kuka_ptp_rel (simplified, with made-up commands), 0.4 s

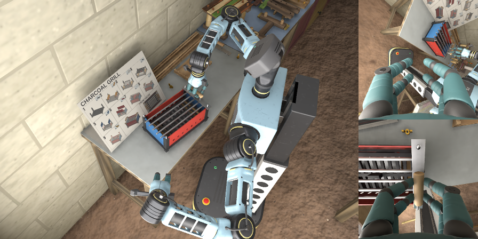R joints 103 49 -97 133 -80 88 21, 326 -129 956, -3 -1 -100, -48 -88 3, 13, tips 18 -13 130, 19 16 131, -19 15 131, -19 -14 130. L joints 123 109 -91 102 -51 112 -67, 302 433 1100, 13 -63 -77, 14 -75 64, 20, tips 19 18 131, 19 -18 131, -19 -18 131, -19 18 131. Torso joints 661. Base. Camera 142 840 2157, 15 -54 -83, -95 -31 3

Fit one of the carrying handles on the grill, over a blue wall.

R: PTP_REL {A1 -0.03, A2 0.02, A3 0.01, A4 -0.03, A5 -0.01, A6 0.01, A7 -0.05}
R: GRIP(20.2)
R: SET_thumb({thumb_x 0.4, thumb_y -29.8, thumb_z 14.3})
R: SET_index({index_x 0.0, index_y 45.5, index_z 29.0})
R: SET_middle({middle_x 0.0, middle_y 43.7, middle_z 28.1})
R: SET_ring({ring_x 0.0, ring_y -41.5, ring_z 26.1})
L: GRIP(20.1)
